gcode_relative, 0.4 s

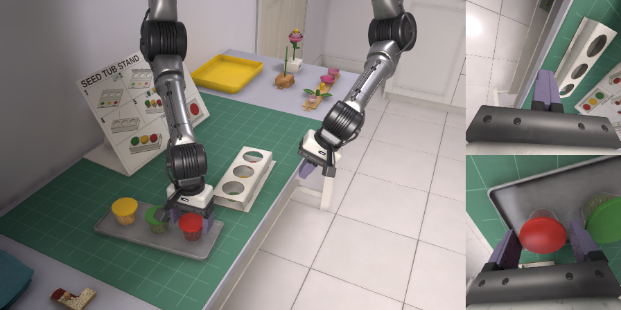R 468 -141 53, 0 0 -100, -34 -94 0, 74. L 327 135 105, -8 -42 -91, -16 -89 42, 0. Base. Camera 1251 -20 784, -82 -3 -57, -3 100 1

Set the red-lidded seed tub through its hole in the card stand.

T1 G91 G1 X0.1 Y0.2 Z-3.9 A0.0 B-0.2 C0.0 S74.1
T2 G91 G1 X0.0 Y0.0 Z0.0 A0.0 B0.0 C0.0 S0.5
